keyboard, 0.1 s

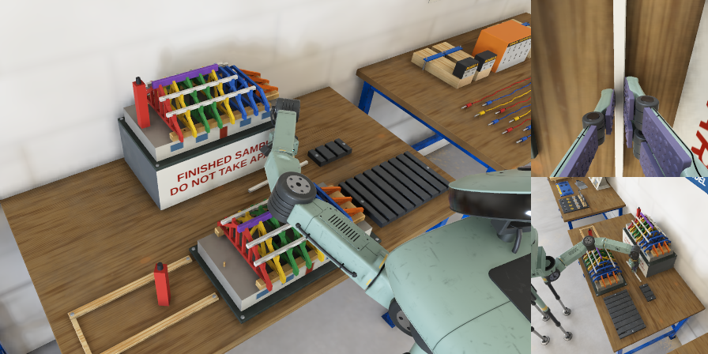R 119 1032 1134, 0 100 0, -62 0 78, 9. Base. Camera 1062, 5 68 73, 100 -7 0

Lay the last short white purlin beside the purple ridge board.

> r18 s4 x9
